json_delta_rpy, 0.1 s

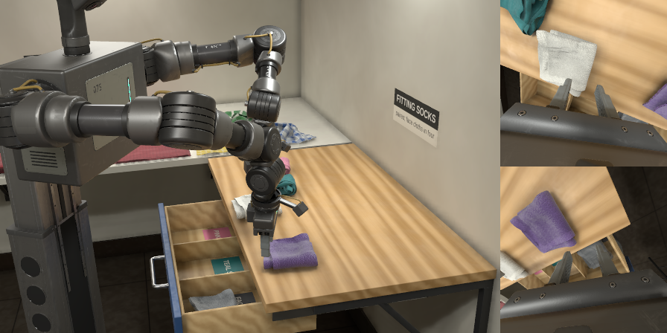R 519 -10 904, -7 20 -98, 14 -97 -21, 45. L 400 308 894, -11 18 -98, 55 -81 -21, 44. Base. Camera 893 -1212 1608, -30 88 -37, 95 31 -3

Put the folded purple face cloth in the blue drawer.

{"right": {"position": {"x": 10.2, "y": 15.9, "z": -2.7}, "rotation": {"roll": 0.4, "pitch": -0.5, "yaw": 3.2}}, "left": {"position": {"x": -0.2, "y": 6.0, "z": 0.3}}}
